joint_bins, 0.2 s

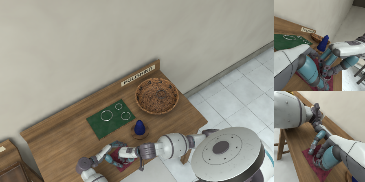R joints 47 19 -61 119 8 -78 39, 535 147 26, 10 6 -99, 86 50 11, 4, tips 21 45 152, 29 70 154, 6 70 154. L joints 34 22 -5 86 92 -94 -17, 573 152 20, -59 -61 -53, -67 74 -11, 114, tips 24 4 153, 30 -130 154, 5 -131 154. Torso joints 504. Base. Camera -5 421 1619, 46 -34 -82, -63 -78 -4

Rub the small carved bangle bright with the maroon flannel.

127 124 124 130 122 123 130 0 128 136 125 128 124 126 128 125 127 127 129 129 130 129 128 128 245 128 128 128 128 128 128 128 128 128 128 128 128 128
